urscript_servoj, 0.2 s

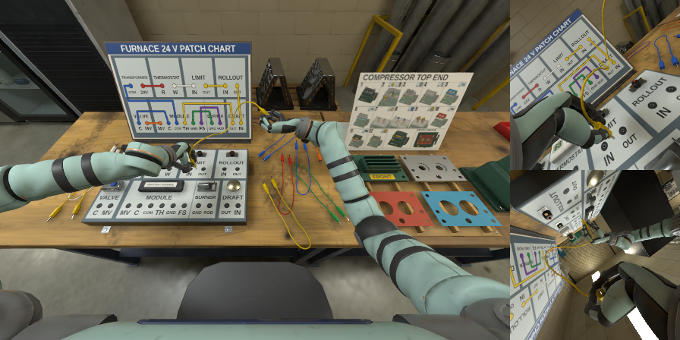R joints 37 17 -11 88 120 -60 -144, 582 -29 236, 81 57 14, -57 82 0, 0, tips 14 34 90, 17 41 91, 6 38 53. L joints 53 73 -63 124 48 -68 102, 486 217 108, 15 -14 -98, -99 0 -15, 5, tips 14 -28 104, 20 -45 105, 6 -45 106. Torso joints 270. Base. Head 0 49. Camera 121 1 568, 58 0 -81, 0 -100 0
servoj([0.6421, 0.2970, -0.1848, 1.5324, 2.0893, -1.0428, -2.5168]) # right
rq_move(255) # right
set_thumb([0.014, 0.034, 0.090]) # right
set_index([0.017, 0.041, 0.091]) # right
set_middle([0.006, 0.038, 0.053]) # right
servoj([0.9298, 1.2686, -1.1048, 2.1725, 0.8354, -1.1805, 1.7744]) # left
rq_move(240) # left
set_thumb([0.014, -0.028, 0.104]) # left
set_index([0.020, -0.045, 0.105]) # left
set_middle([0.006, -0.045, 0.106]) # left
set_torso([0.270])
set_base([0.000, 0.000, 0.0000])
set_head([-0.0003, 0.8513])

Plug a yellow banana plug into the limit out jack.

servoj([0.6417, 0.2985, -0.1860, 1.5327, 2.0847, -1.0401, -2.5134]) # right
set_thumb([0.015, 0.041, 0.086]) # right
set_index([0.017, 0.034, 0.086]) # right
servoj([0.9260, 1.2647, -1.1057, 2.1739, 0.8287, -1.1849, 1.7793]) # left
rq_move(255) # left
set_thumb([0.013, -0.040, 0.100]) # left
set_index([0.019, -0.040, 0.103]) # left
set_middle([0.005, -0.038, 0.102]) # left
set_base([0.000, 0.000, -0.0001])
set_head([0.0012, 0.8494])
